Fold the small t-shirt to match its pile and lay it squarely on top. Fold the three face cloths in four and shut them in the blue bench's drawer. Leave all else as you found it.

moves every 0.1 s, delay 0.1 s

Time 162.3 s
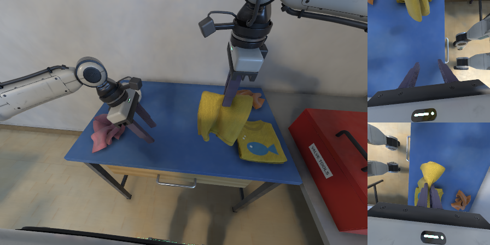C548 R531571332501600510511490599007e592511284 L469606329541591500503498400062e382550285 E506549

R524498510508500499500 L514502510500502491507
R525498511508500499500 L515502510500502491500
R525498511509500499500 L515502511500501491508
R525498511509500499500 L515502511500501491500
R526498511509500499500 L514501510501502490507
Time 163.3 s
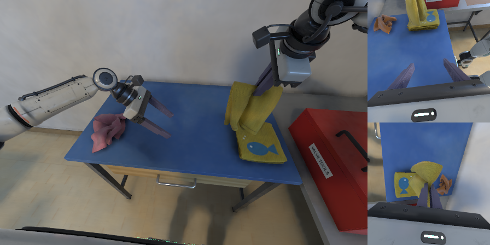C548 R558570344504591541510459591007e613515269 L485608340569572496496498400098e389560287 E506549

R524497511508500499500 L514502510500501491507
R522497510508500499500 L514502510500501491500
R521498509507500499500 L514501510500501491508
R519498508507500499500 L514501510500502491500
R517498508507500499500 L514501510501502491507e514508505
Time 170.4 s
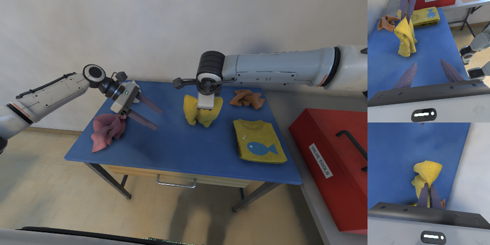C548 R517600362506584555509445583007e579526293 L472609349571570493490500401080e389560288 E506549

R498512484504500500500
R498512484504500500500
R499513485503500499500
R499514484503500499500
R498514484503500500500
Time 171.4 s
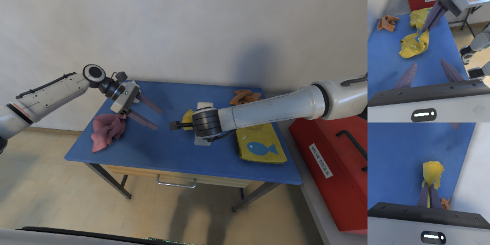C548 R515613345507576564508435576007e580533293 L472609349571570493490500401080e389560288 E506549

R498512486503500500500
R498512486502500499500
R498512486502500499500
R499512487502500500500
R499512487502500500500
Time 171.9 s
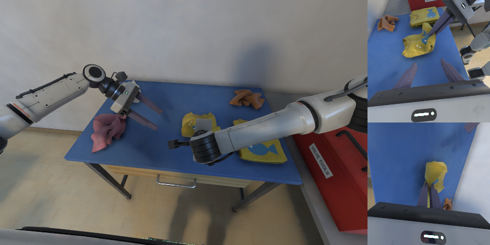C548 R514620337507573568507432573007e578539294 L472609349571570493490500401080e389560288 E506549

R499511488
R498511487501500500500e494507501
R499509488502500500500e493506501
R499506492
hold
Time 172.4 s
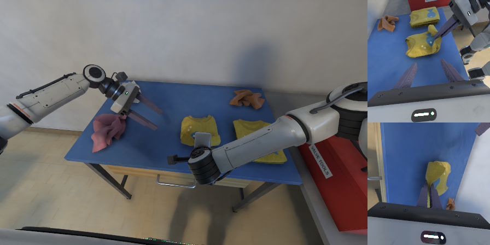C548 R514626331507571570507429570007e575544294 L472610349571570493490500401080e389560288 E506549

R500500500
hold
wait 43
R500506499
R500511498
R500512498
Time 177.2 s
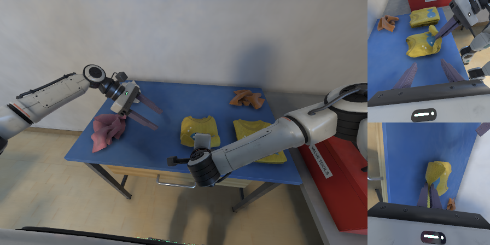C548 R514627330507571570507429571007e575545294 L472610349571570493490500401080e389560288 E506549

R500509499500500500509
R500504500499500500500
R500501501498500500515
R500499502497500500500
R500499502496500501500
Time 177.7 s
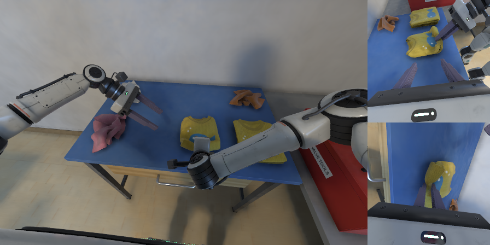C548 R514631330507572569507430571022e574547294 L472610349571570493490500401080e389560288 E506549

R500499501495500501500
R500500498495500501500
R500500494495500500500
R499500491495500500500
R499500490495500501500
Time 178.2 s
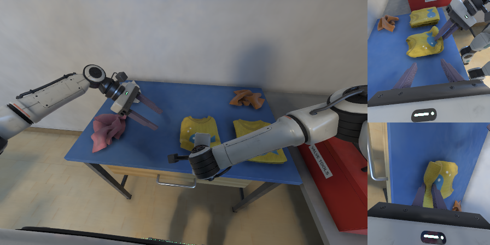C548 R514631329507578563508437577022e576545294 L472610349571570493490500401080e389560288 E506549

R499501490495500501500
R499501490495500500500
R499500489495500500500
R499500489495500501500
R499500490496500501500
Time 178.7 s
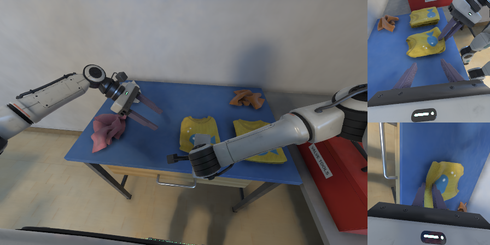C548 R513631324506583555509445583022e577544294 L472610349571570493490500401080e389560288 E506549

R499500490496500500500
R499500490495500500500
R499501490495500500500
R499501490495500501500
R498500490495500501500
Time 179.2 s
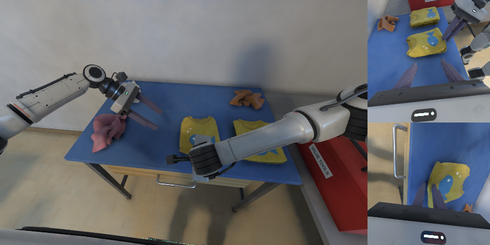C548 R513631318505588548509452587022e578543294 L472610349571570493490500401080e389560288 E506549

R499499490494500500504
R500494490493500500500
R500487491492500501508
R501480493490500501500
R503476496489500501500e511480498
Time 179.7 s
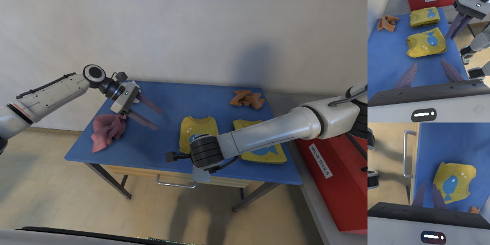C548 R512628313504593537510463592029e581541293 L472610349571570493490500401080e389560288 E506549

R502484498493500501500
R501494500
hold
hold
hold
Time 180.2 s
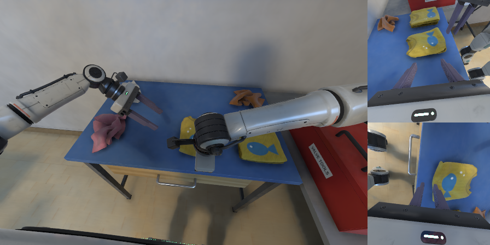C548 R513621312503596527510472596030e584536292 L472610349571570493490500401080e389560288 E506549

hold
R505501501504500499504 L508504492506499502497
R509501502507500499508 L515507484512498504494
R510500502509500499500 L517508479515498505500
R510500503509500499510 L517507480515498504490
R510500503509500499500 L517508480514498504500
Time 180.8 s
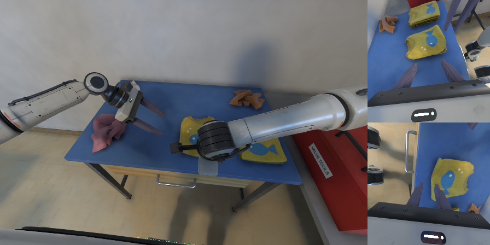C548 R516622313504593536509464593038e585536292 L477612344567574505492514401080e383560283 E506549

R510500503509501499504 L517508480514498504500
R510500502509500499500 L518507480514498504497
R510500502508500499504 L517507480514498504494
R510500503508500499500 L517507480514498504500
R510500503509500499504 L518507480515498504497
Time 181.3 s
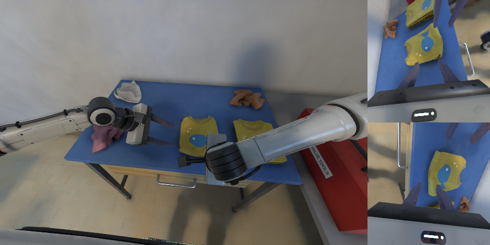C548 R521622314505586551509449586050e587537291 L486616333560575528493539408064e380561278 E506549

R510500502509500499500 L518506481515498504500
R510500502509500499504 L517506482515498504497
R508501503509500499500 L515506485515498504500
R507502504508500499500 L513506489514498504500
R505505505506500499500 L509508495510498502500
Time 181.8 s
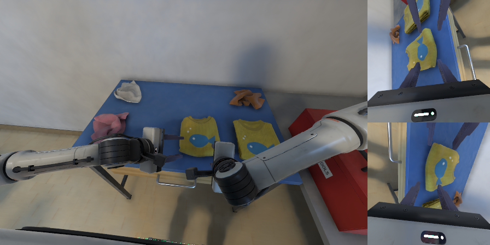C548 R527622315507576564508435576058e588540290 L495620322554568550493562422058e385574276 E506549

R504509505504500500500e496504501 L506511500505499500500
R503511507502500500500e497505500 L503512505503500500500
R502510510502500500500 L501511508
R501508511 L501508511501500500500
R501505511 L501505512
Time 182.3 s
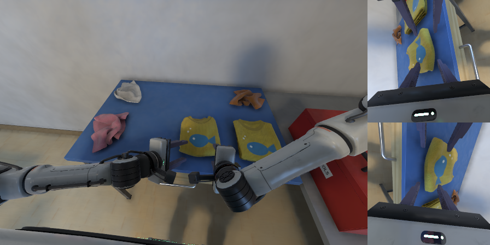C548 R529626319507571570507430571058e588543290 L499625322552563558493570429058e389581273 E506549

R501502512 L502501513
R502500514 L501500513
R502500514 L501499513
R501500513 L501500514
R501499513 L501500514e503495508
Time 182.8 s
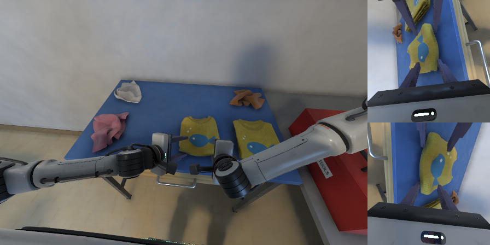C548 R529627326507571570507429570058e589542290 L499626329552563558493570429058e391580276 E506549

R501499513 L501500513
R501500508 L501500507
hold
hold
L500500500
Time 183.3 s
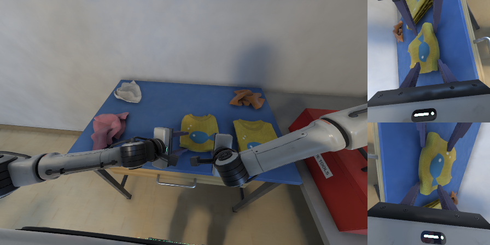C548 R530627331507571570507429570058e590541290 L500626334552563558493570429058e392579278 E506549

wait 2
R500501501500500500492 L500501501500500500492
R500503502500500500484 L500503502500500500484
R500504502 L500504502
R500504502500500500476 L500504502500500500485
R500505504 L501504503
R500503503500500500493 L501503503500500500493
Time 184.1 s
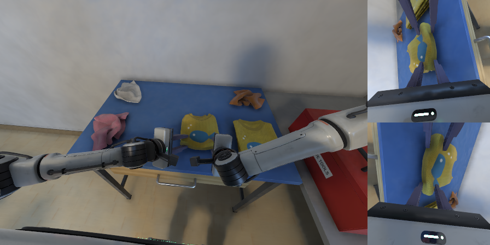C548 R530629332507571570507429570033e589542290 L500628335552563558493570429034e392579278 E506549

R500503502 L500503502
R500503502500500500493 L500503502500500500493
R500503502 L500503502
R500503502500500500490 L500503502500500500490
R501503502500500500490 L500503502500500500490
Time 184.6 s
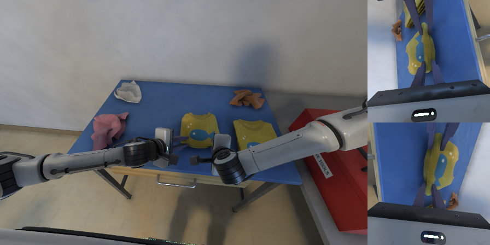C548 R530630333507571570507429570020e589543290 L500629336552563558493570429020e393580278 E506549

R501503502500500500495 L500502502500500500494
R500502502500500500495 L500501502500500500494
R500501501
R500500500
hold
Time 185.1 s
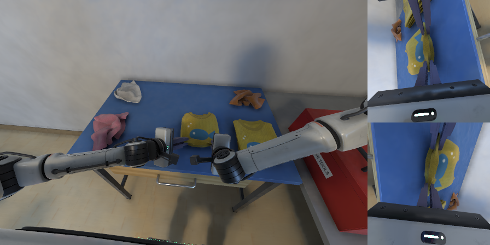C548 R530631334507571570507429570007e589543290 L500630337552563558493571429008e393580279 E506549

hold
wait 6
R500493502 L500493502
R500486503499500500500e500485501 L500486503
R501482504e502483500 L501482504499500500500
R500482505 L501482504
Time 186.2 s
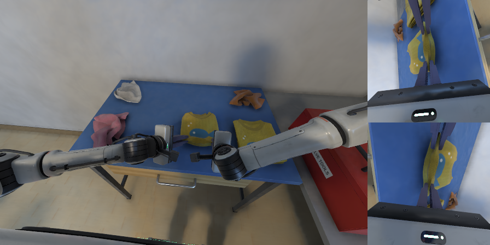C548 R530626335507571570507430571007e590539290 L500625338552563557493570429008e393578280 E506549

R500482505499500500500 L501482505499500501500
R501482505 L501482506
R501481507499500500500 L501481506499500500500
R501481508498500500500 L501480507498500500500
R501480508 L500480508498500500500
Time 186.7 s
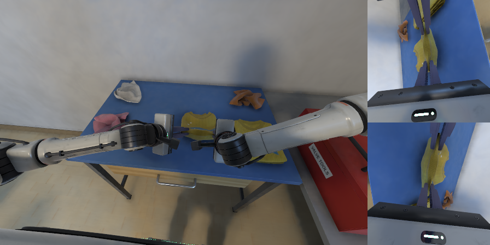C548 R530617338507572569507431572007e591533289 L500616341551565556493569428008e393574284 E506549

R501480509498500500500 L501480509498500500500
R501480509498500500500 L501480509498500500500
R501480509498500500500 L501480509
R501480509498500500500e503484496 L501480509498500500500
R501479509e502484496 L501479509
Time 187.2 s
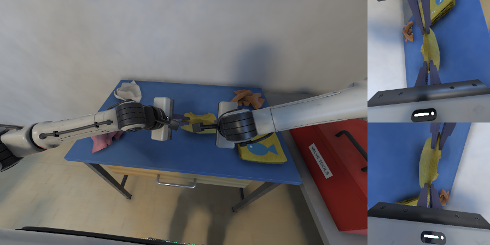C548 R531606342507575566507434575007e594526287 L501605346552566554493566426008e394567288 E506549

R501479510498501500500e502485496 L501479510498500500500
R502479510e502487496 L502479510498500500500
R502479510498500501500e503488495 L502479510
R503479510e502488495 L502479511499500500500
R503479511499500500500 L503479511498500501500
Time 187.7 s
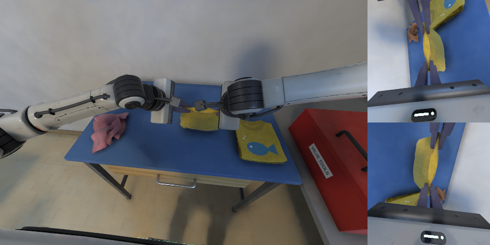C548 R532595348506577563508436577007e595518285 L502594351551568552493564424008e396561293 E506549

R503479512499500500500 L503478511
R503479511 L504478511499500500500
R504478511499500500500 L504479511499500500500
R504479511498500500500 L504479511499500500500e507484508
R504479511 L504479511499500500500e508484508
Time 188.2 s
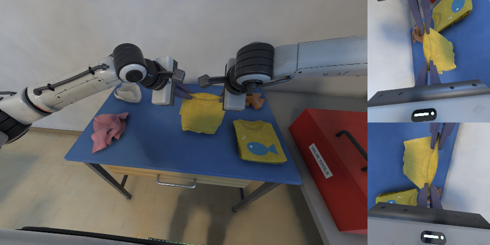C548 R534583354507579561509438578007e596512282 L504582357551570550492562422008e401554298 E506549

R506481509499500500500 L505480510498500500500
R508482508499500500500 L508482508
R511484508 L510485507
R513487506 L513487506
R515489504 L515488505
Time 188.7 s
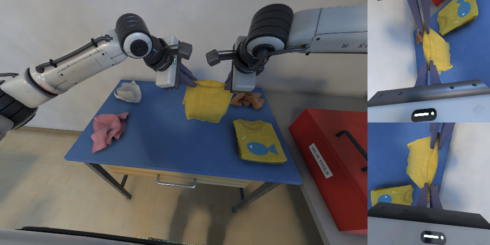C548 R538574359506580560509440579007e597509280 L508572362551571549492560420008e406547302 E506549

R517490503 L516490503
R518491503 L517491502
R518492502 L518491502
R519493502 L519493502
R519494501 L520494502
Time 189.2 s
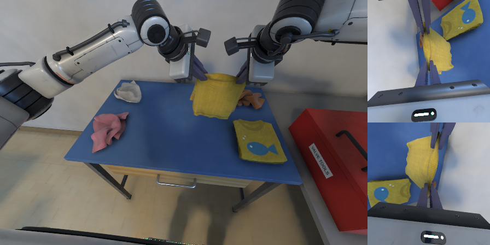C548 R547568360506580560509440579007e603509275 L517567363551571549492560421008e415544306 E506549

R520495501 L520495501
R521497500e511499489 L521497500
R522498499 L522498499
R522499498 L522499498
R523500498 L522499498501500500500
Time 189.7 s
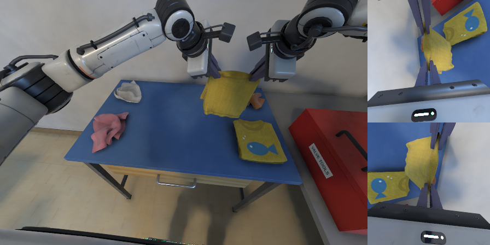C548 R560566360506580560509439579007e611510268 L530565364551571549492560421008e428542309 E506549

R523500499 L523500498
R523500499 L523500498
R523500498 L523500499
R523500498 L523499499
R523500498501500499500 L522500498
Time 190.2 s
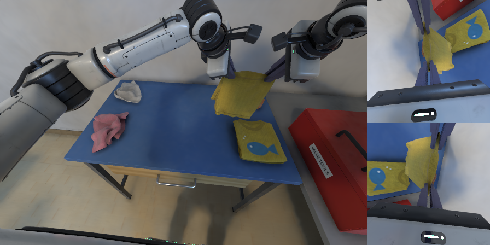C548 R571566359506580560509440579007e616512263 L541565363551571549492561421008e437541309 E506549

R523500498 L522500498501500499500
R522501498 L522500498
R522500499 L522500498
R523501499e508502487 L523500499
R522501498 L522500499
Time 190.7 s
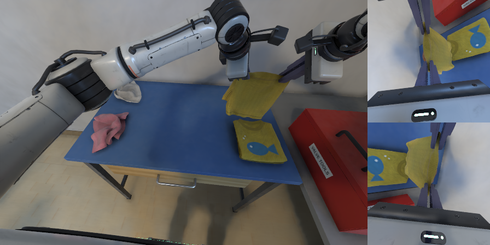C548 R584567358507579561508439579007e622515256 L553565362551570550492561421008e448540308 E506549

R521501498 L521501498
R521502498 L520502497
R519503498 L519503498e518493496
R512501499 L512502499e511496497
hold
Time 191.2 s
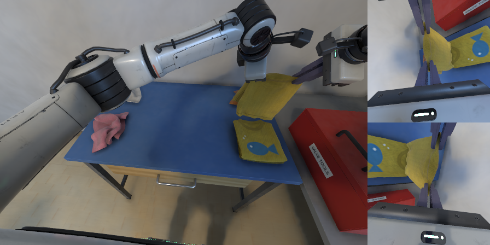C548 R594568357507579561508439579007e625518250 L564566361551570550492561421008e459537306 E506549

L499500500500500500500
R499501500500500500500
hold
hold
hold
hold
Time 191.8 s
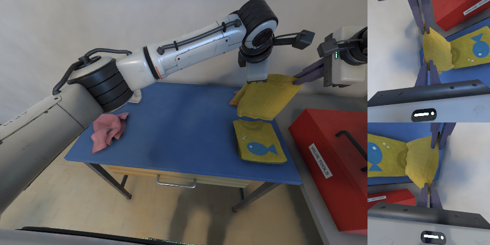C548 R595568357507579561508439579007e626518250 L565567361551570550492561422008e460538306 E506549

hold
hold
hold
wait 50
R501503504501500500500 L501503504501500500500
R501507508502500500500 L501507508502500500500
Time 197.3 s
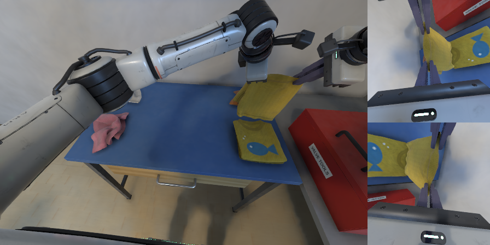C548 R595568358507579561508438578007e626518250 L565567361551570550492562422008e460538306 E506549

R501509510502500500500 L501509510502500500500
R501509510502500500500 L501508510502500500500
R501508510503500500500 L501508510502500500500
R501508510503500500500 L501509510503500499500
R501509510 L501510510
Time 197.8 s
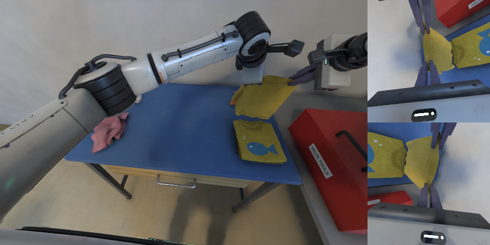C548 R595573363507576565508435576007e625520252 L565571366551568553492565424008e462540305 E506549

R501510508502500499500 L501510509502500500500
R501511506502500499500 L501511506502500500500
R500512504502500500500 L500512504502500500500
R500513502 L500512502
R500513500501500500500 L500513500501500500500
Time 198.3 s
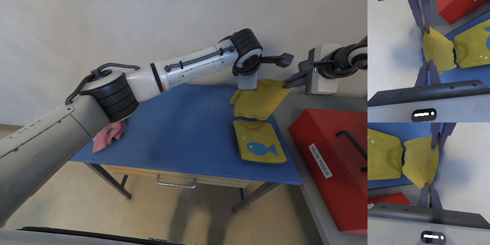C548 R596579366507574567508433573007e625522254 L566577370552566555492568427008e462544305 E506549

R500511497 L500511497
R500509494 L499508494
R499506492 L499507492499500500500
R499505491499500500500 L499506491
R499505490 L499505490499500500500
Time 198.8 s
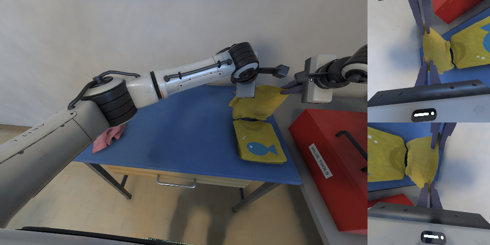C548 R596584364507573568508432573007e626525253 L565583367552566555492568427008e461547305 E506549

R498506490499500500500 L499505489
R499506489499500500500 L498506489499500500500
R499506488498500500500 L499506489498500500500
R499506487 L499506488
R499507487499500501500 L499506487e495502501
